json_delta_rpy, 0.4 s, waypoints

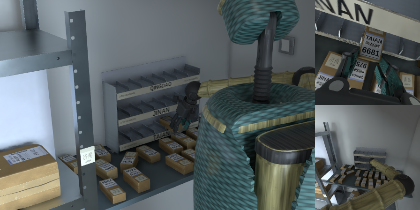R 923 -238 83, 45 9 -89, 18 -98 0, 55. Base. Camera -759 664 910, 85 -40 -35, -43 -90 -1

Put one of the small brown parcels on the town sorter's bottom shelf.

{"arm": {"position": {"x": 36.1, "y": 7.1, "z": -4.7}, "rotation": {"roll": -0.2, "pitch": -0.6, "yaw": -0.1}, "grip": 0.41}, "base": {"forward": -0.1, "left": 0.0, "turn_left": 0.0}}
